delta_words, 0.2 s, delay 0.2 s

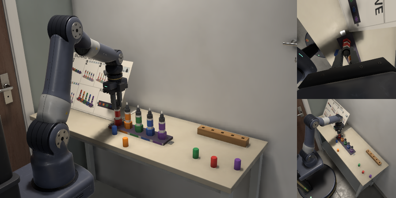R -163 584 1422, 0 100 0, 65 0 76, 24. Base. Camera 693, -1 37 93, 100 3 0

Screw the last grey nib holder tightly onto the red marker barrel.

R down 3 away 1 cw 52 close 24 B500500500
